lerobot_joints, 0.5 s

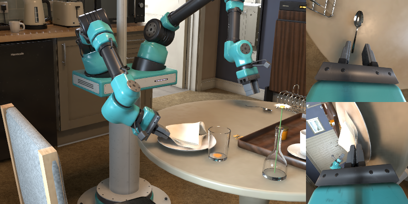R joints 22 63 56 50 60 155, 779 -371 41, 42 76 -50, -24 -44 -87, 3. L joints 4 44 118 -118 21 112, 668 223 74, 42 4 -91, 10 -100 0, 32. Camera 1824 -1256 554, -75 60 -28, 62 79 2
{"right_j1.pos": 22.3, "right_j2.pos": 62.9, "right_j3.pos": 55.7, "right_j4.pos": 49.9, "right_j5.pos": 59.6, "right_j6.pos": 155.3, "right_grip.pos": 3, "left_j1.pos": 4.4, "left_j2.pos": 43.9, "left_j3.pos": 118.0, "left_j4.pos": -117.9, "left_j5.pos": 20.8, "left_j6.pos": 111.5, "left_grip.pos": 34}

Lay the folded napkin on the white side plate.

{"right_j1.pos": 22.3, "right_j2.pos": 64.3, "right_j3.pos": 51.9, "right_j4.pos": 48.8, "right_j5.pos": 61.1, "right_j6.pos": 157.3, "right_grip.pos": 0, "left_j1.pos": 4.4, "left_j2.pos": 43.9, "left_j3.pos": 118.0, "left_j4.pos": -117.9, "left_j5.pos": 20.8, "left_j6.pos": 111.5, "left_grip.pos": 34}
